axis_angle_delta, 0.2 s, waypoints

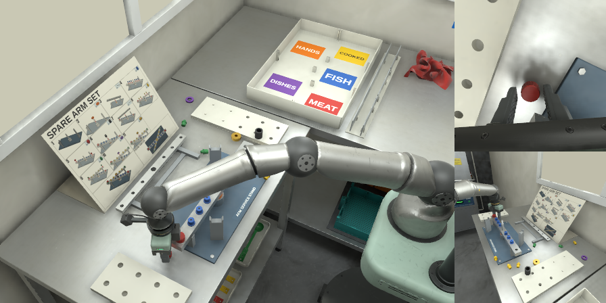R 620 424 23, 0 0 -100, 49 -87 0, 37. Camera 180 891 1089, 32 -60 -73, -88 -48 0

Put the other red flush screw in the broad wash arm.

position: 0.0 0.0 -0.6; rotation: 0.13 -0.98 0.13 0.1
